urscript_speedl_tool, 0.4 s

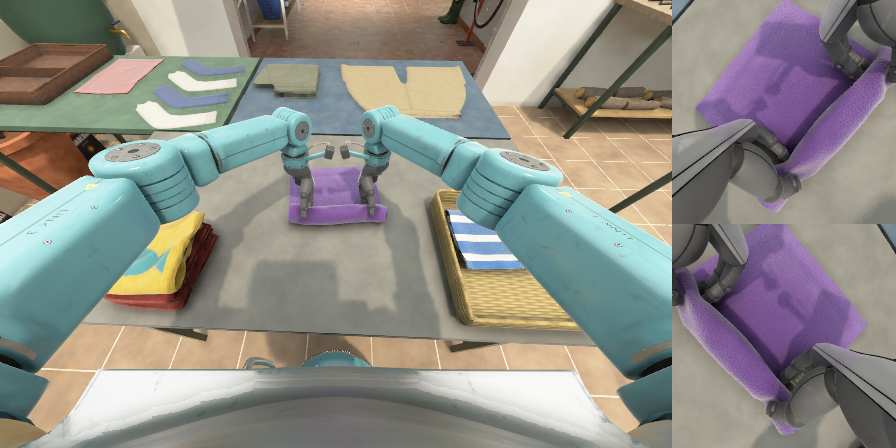R 93 493 377, 11 67 -73, -9 74 67, 19, tips 15 30 124, 21 63 125, 4 64 125. L -84 492 368, -3 67 -74, -2 -74 -67, 17, tips 15 -31 125, 21 -63 125, 4 -62 126. Base. Head 0 56. Camera 1331, 0 83 56, 100 0 0

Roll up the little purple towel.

speedl(in_tool([-0.002, 0.031, -0.029, -0.28, 0.00, -0.01]), a=5) # right
rq_move(160) # right
set_thumb([0.002, -0.021, 0.001]) # right
set_index([0.000, 0.025, 0.000]) # right
set_middle([0.000, 0.022, 0.001]) # right
speedl(in_tool([-0.005, -0.028, -0.026, 0.29, 0.00, 0.01]), a=5) # left
rq_move(160) # left
set_thumb([-0.001, 0.025, 0.000]) # left
set_index([0.001, -0.027, 0.000]) # left
set_middle([0.000, -0.027, 0.000]) # left
set_base([0.000, 0.000, 0.000])
set_head([0.00, 0.00])
